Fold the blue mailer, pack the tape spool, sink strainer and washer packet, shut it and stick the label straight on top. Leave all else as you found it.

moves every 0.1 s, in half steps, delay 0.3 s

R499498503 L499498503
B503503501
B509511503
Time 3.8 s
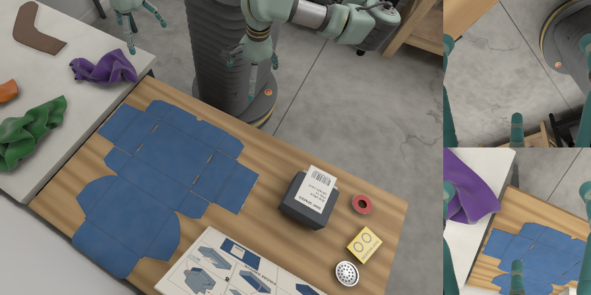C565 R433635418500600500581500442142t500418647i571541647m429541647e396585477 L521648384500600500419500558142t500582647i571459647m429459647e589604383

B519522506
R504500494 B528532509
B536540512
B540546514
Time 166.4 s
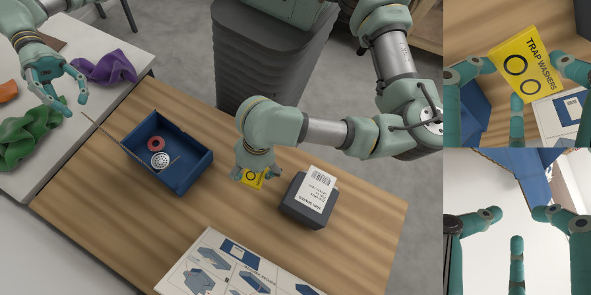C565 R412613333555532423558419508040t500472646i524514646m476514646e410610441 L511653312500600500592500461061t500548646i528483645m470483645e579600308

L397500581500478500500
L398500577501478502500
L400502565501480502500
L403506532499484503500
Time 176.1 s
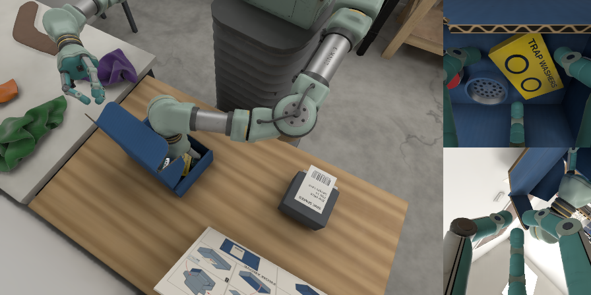C565 R415624348547514413586515549015t500485647i513508647m487508647e412626464 L462677325493599493599506484093t500555647i547473647m453473647e536617325

R467586456524496508500
R477574449520496508500 Li510491500
R494552441 Lt500501500
R508534440 Li510491499
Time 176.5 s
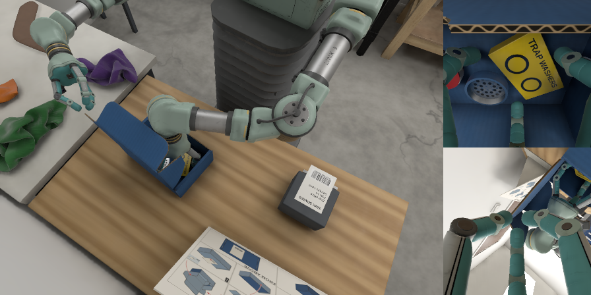C565 R405638347549525416584513553014t500485647i513508647m487508647e412625455 L462677325493599493599506484093t500555647i547473647m453473647e536617325

R523516441503500501500
R535508456
R539500490500492506500 Lt500501501i511491500
R539496526496484512500
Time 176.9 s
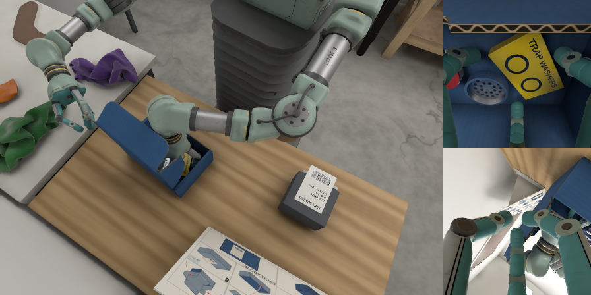C565 R403647337549531419583511555014t500485647i513508647m487507646e415625442 L462677325493599493599506484093t500555646i547473646m453473647e536617325

R536496542492478520500
R534496541488478526500
R533498533487476528500m500502501
R533498528487476530500
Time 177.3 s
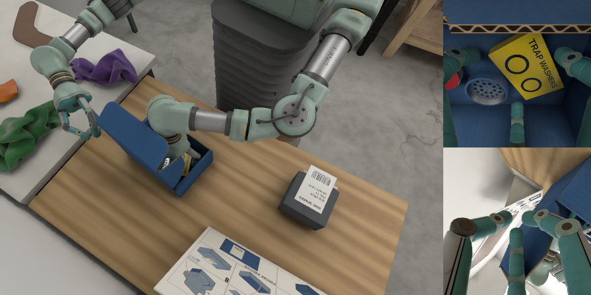C565 R410648337552533421579515559014t500485647i513508647m487507646e414625444 L462677325493599492599506484093t500555646i547473646m453473647e536617325

R533496522488476532500 Li511490500
R533496516489476534500m500503501
R533494509487476534500 Li511490501
R532494508489476534500m499503501
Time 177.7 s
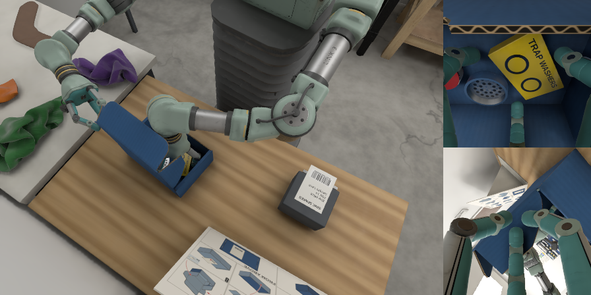C565 R415648343557536426567532567013t500485647i513508647m488506646e413625449 L462677325493599492599506484093t500555646i547473646m453473647e536617325

R523496505492484524500
Rm497503501
hold
Rm496503501 Lt500502501
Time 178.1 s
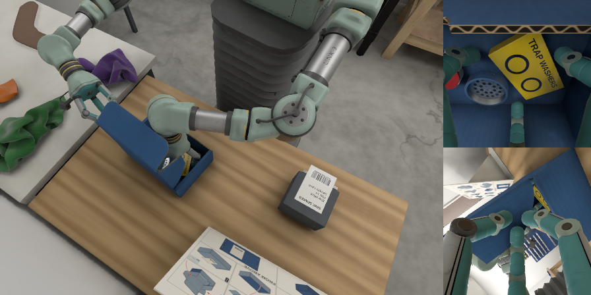C565 R420647345559542432549549572012t500485647i513508647m489507646e412623450 L462677325493599492599506484093t500555647i547473646m453473647e536617325

Rm495503502
R506498498499498503500 Li512489500
R513494495496494512500m495503502
R523490492492488524500
R531486491489482534500m495503502
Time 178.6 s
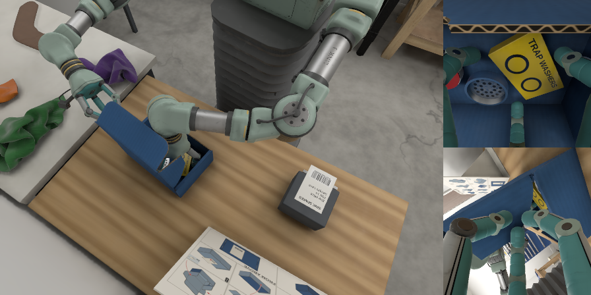C565 R421647345559543432546551573013t500485647i513508647m489507646e412623451 L462677325493599492599506484093t500555647i547473647m453473647e536617325

R533484490486482539500m495502502
R531482485484484540500
R529482479482486538500
R527482475482488538500m496500501 Li513489499
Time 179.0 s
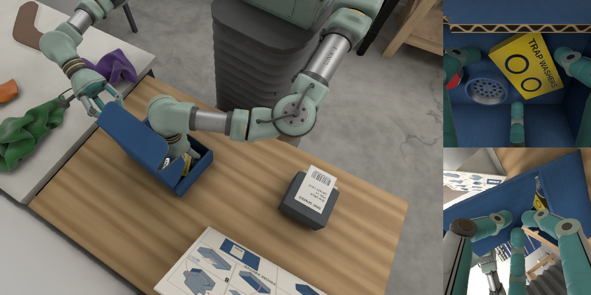C565 R424646345558548434533560573014t500485647i513508647m487509646e411621450 L462677325493599492599506484093t500555647i547473647m453473647e536617325

R528480471479490537500m501499499 Lt500502500
R529482458476502528500m503498499
R529486445470516517500t500497501
R526494436472528512500 Li513488499
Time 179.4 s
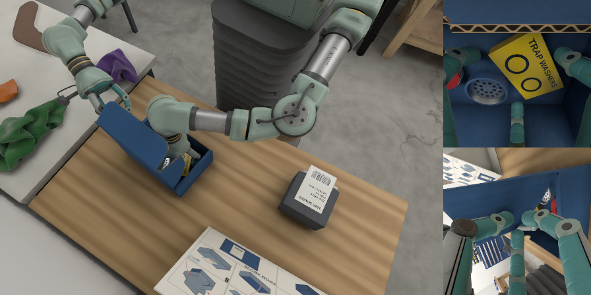C565 R429643342551554433512573567016t500487646i513508647m483510648e411619449 L462677325493599492599506484093t500555647i547473647m453473647e536617325

R518498436475536513500t500496502
R508502440481536513500t500496502
R500504447483532510500t500496502
R494504460489522506500 Lt500502501i508494500
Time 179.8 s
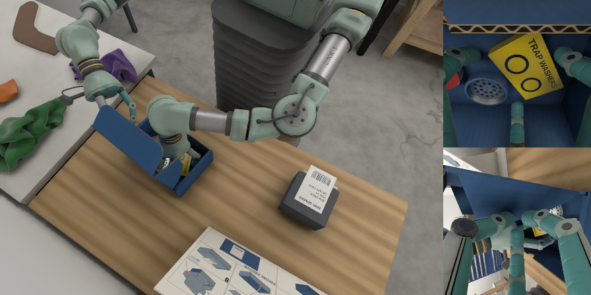C565 R433641333539548421508584554013t500487646i513508647m486508647e413624448 L462677325493599492599506485094t500555646i548472646m453473647e536617325

R493502475t500497501 Lt500497500i497504501m505502500
R493500487t500500499 Lt500490500i486512501m512507499
Rt500502499i502499500 Lt500484499i477517500m519511498
Ri503499501 Lt500481499i474519499m518511497
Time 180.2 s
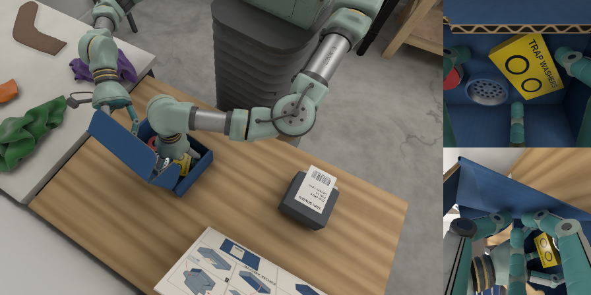C565 R433642324522542412512589545015t500483648i511508646m486508647e415627445 L462677325493599492599506484101t500555646i555465646m453473647e536616325

R501498504501498502500 Lt500485500i479516500m508505499
R505492532506488500500i504498501 Lt500486500m503502500
R503488563515480499500i504498501 Lt500488500i494506500m500501500
R493486583523474494500i504499501 Lt500489500i498503501m499500501
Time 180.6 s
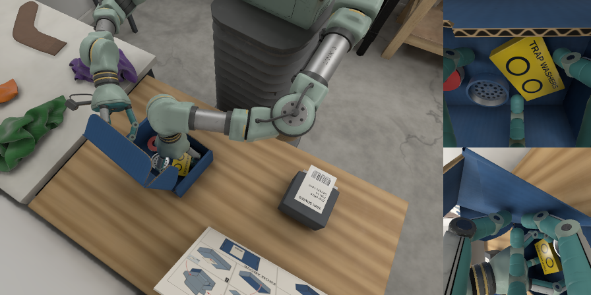C565 R432642323521542412512589545014t500485647i511508646m486508647e415627444 L462677326493599492599505484074t500550646i543472645m470483645e536617325

R485488588527474492500i501500501 Lt500490500i501501501m498500501
R477492585533478490500i499501500 Lt500491500i502501501m497500501
R474494582535486492500 Lt500492500i503500501m497499500
R476496581538494493500 Lm497499500
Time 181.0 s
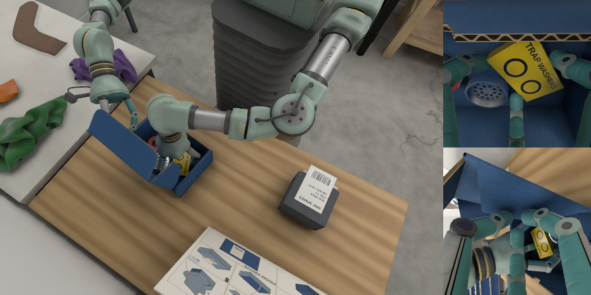C565 R432640333530549418508584553015t500485646i515506647m486508647e411621452 L462678326494599491599504484068t500549646i535478645m469481645e535616325

R481498577537498495500 Lt500493501i504500502
R488498555527500497500 Lm498500501
Lt500494501i504499502
Lm498500500
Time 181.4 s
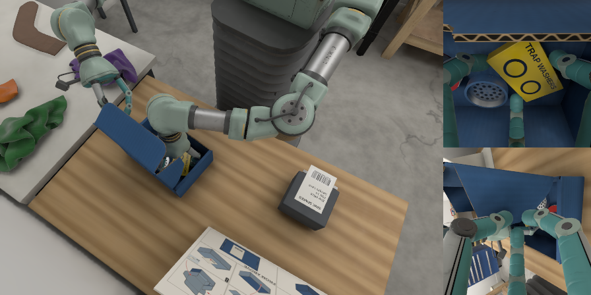C565 R427640348539562432506572569015t500485646i514507647m486508647e408612458 L462678325494599491599504485070t500548646i536478645m467480646e535616325

R501500497502500499500
R501500497
hold
hold
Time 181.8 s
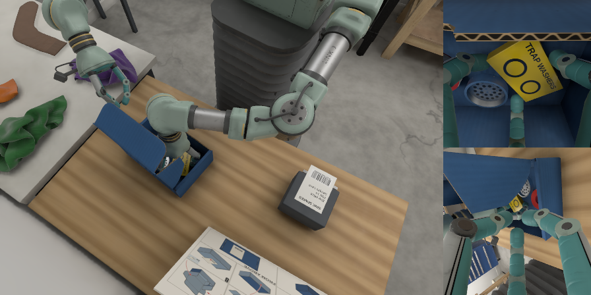C565 R426640354539568437507566575015t500485646i514507647m486508647e407610459 L462678325494599491599504485071t500549646i536478645m465480647e535616325

hold
hold
R501500497
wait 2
R517480507505498509500t500491500i507504500m493504500 L504518499t500495501i506498502m498499501
R533462516510496517500t500483500i514508500m486508500 L504506499t500501501i509496502m494496501
R546442522515496524500t500476500i521512500m480512500 L502498499499500503500t500506501i512494502m489493501
R548440521518496526500t500480500i518511500m482511500 L503492501500500500500t500509500i513494502m488493500
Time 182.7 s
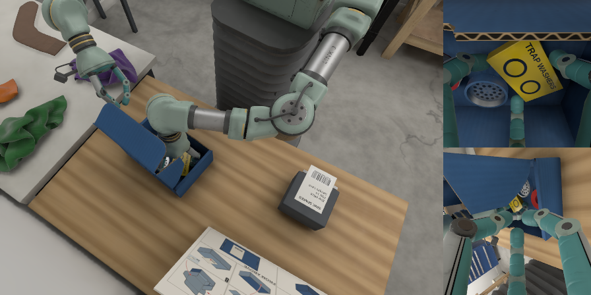C565 R427640354539568438507565576017t500484647i514508647m486508647e407610459 L462678325495599491599504485072t500549646i536478645m464479646e535616325

R545436512518494526500 L502490506t500509499i514493501
R539436501518494526500 Lt500504499i512493500
R529436485516492526500 L504492505t500501500
R523436475516492526500i501501500 L505488502i501499500
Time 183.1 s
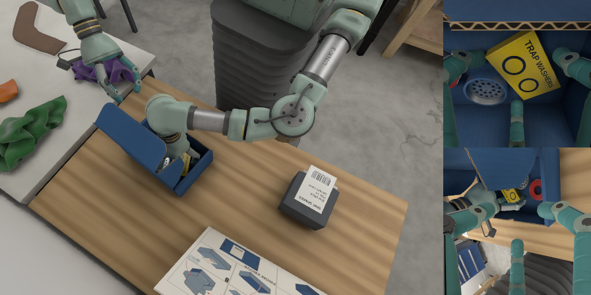C565 R433631357530579446496558581064t500459647i534520647m466520647e406600457 L462677325495600491599504485093t500556647i546473647m452472647e535615325

R517436464518492526500 L505458502i498501500
R516434462518492526500 L506424506i497502500
R516436460518492526500 L510396509
R516438460516494526500 L516394515
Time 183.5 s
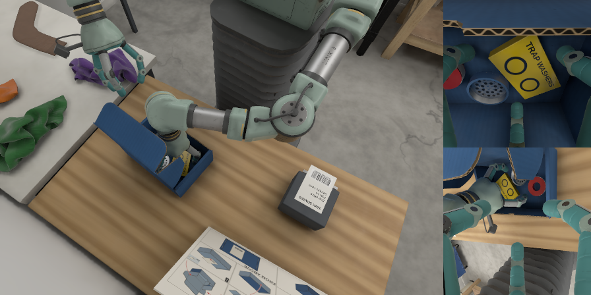C565 R437621354519587455484549586068t500458647i536521647m464521647e407588446 L462675326495599491599504485100t500557647i552470647m451472647e536614324

R512448457515494524500 L530412532
R511458454514494522500 L550436550
R505474447513496519500 L568462567
R501484444512498515500 L582478569500502500500
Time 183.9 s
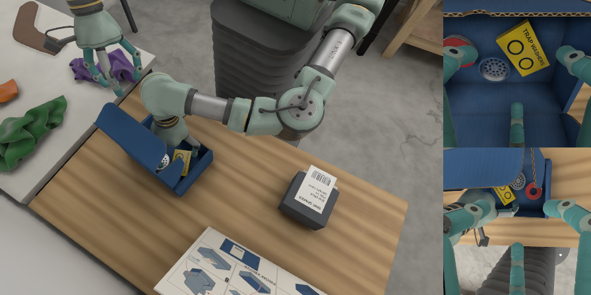C565 R439611347507593464474537589068t500458647i536521647m464521647e412574432 L464658328494599491599504485098t500557647i550472646m451472647e537604321

R498494441509498514500 L589490542505512502500
R497498439509498514500 L594494507508522506500
R497500439509498514500 L597496469512532509500
R497500437509498514500 L597496444513538512500
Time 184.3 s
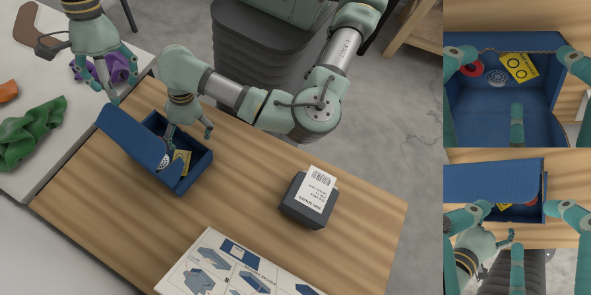C565 R439608338499596471469527591068t500458647i536521647m464521647e419567421 L476653339494599491598505483098t500557647i550472646m451472647e544603317

R497500439508498512500 L595498428515540514500
R496500440508498512500 L588498420515540514500
R496500440508498512500 L575498414515540514500
R495502444508498512500 L559500409514538516500
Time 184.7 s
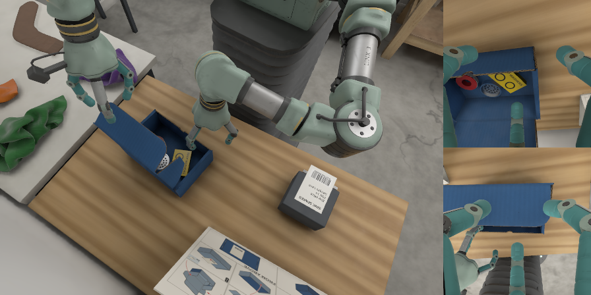C565 R438608327492597477465519592068t500458647i536521647m464521647e428563409 L492653332486599500592513464098t500557647i550472646m451472647e566605310

R497500461505498509500 L529504409514532514500
L496506410510526511500
L453508421506518506500
L424510436503512503500
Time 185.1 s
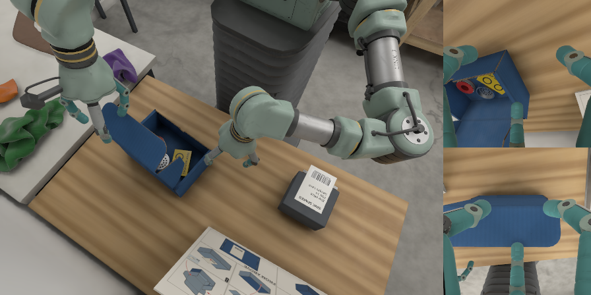C565 R437609317486597482463512592068t500458647i536521647m464521647e439562398 L503653317479597513581525446098t500557647i550472646m451472647e585606309

L411510459
L417510483
L444504497
L473500503498500501500
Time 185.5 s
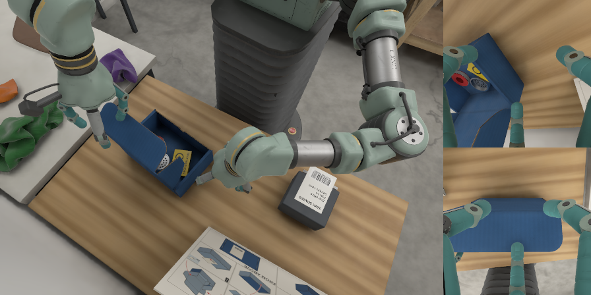C565 R436608316485597481463512592068t500458647i536521647m464521647e439562398 L493655305477596519575530440098t500557647i550472646m451472647e575606309

hold
L501498504
hold
hold
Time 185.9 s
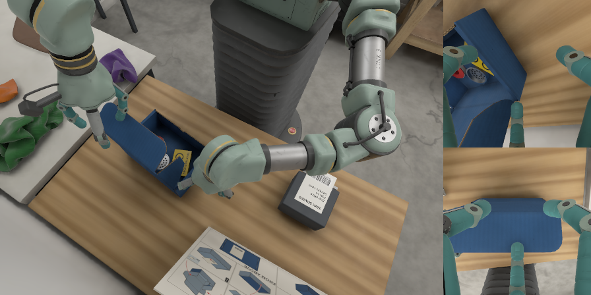C565 R437608316485597481463512592068t500458647i536521647m464521647e439562398 L486656304477596519574529440098t500557647i550472646m451472647e568606310

hold
R500498506
R499498509 L498498505
hold
hold
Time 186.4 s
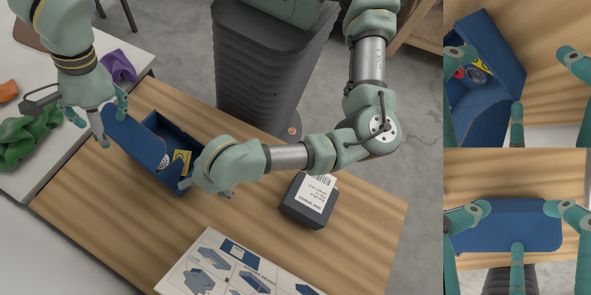C565 R437608316485597481463512592068t500458647i536521647m464521647e439562398 L486656304477596519574529440098t500557647i550472646m451472647e568606310

hold
L498498505
R501508504 L490508512
R501518504 L481518519
R499526503 L482528521
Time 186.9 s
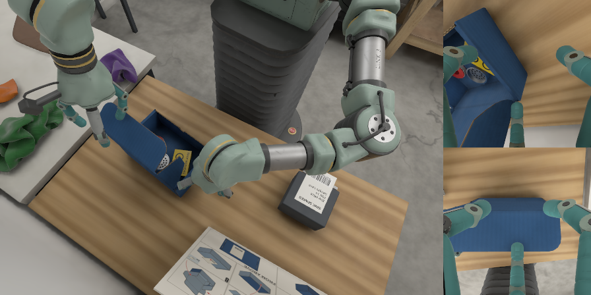C565 R436608317485597481463512592068t500458647i536521647m464521647e439562398 L486656304477596518574529440098t500557647i550472646m451472647e568606310

R499530504 L486530515
R511542519505500496500 L494532508
R527556535512500492500 L499530504
R538570548522500484500 L501526504
